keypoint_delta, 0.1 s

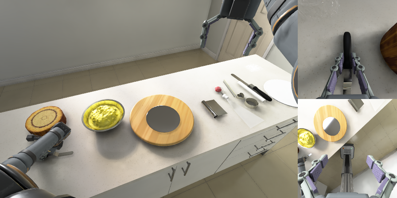R 218 220 426, 0 100 0, 91 0 -41, 106. L -538 750 356, -66 74 -12, -18 0 98, 21. Camera 1676, 0 70 71, 100 0 0

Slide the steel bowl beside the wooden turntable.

R500500500499500501499500501 L500502500498501517504501481
